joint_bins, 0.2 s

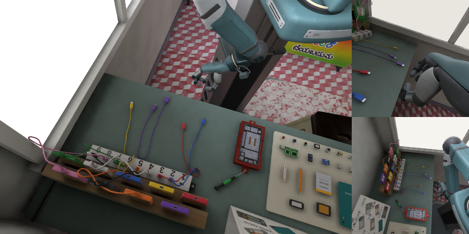R joints 95 91 138 -98 36, 68 -259 871, 33 -30 -89, -54 -84 8, 10, tips 18 29 107, 18 65 108, 6 44 74. Torso joints 863. Base. Camera 525 -503 1599, -43 15 -89, 18 98 7

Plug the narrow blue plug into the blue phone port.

131 128 128 128 127 26 128 128 128 128 128 128 128 128 128 128 164 128 128
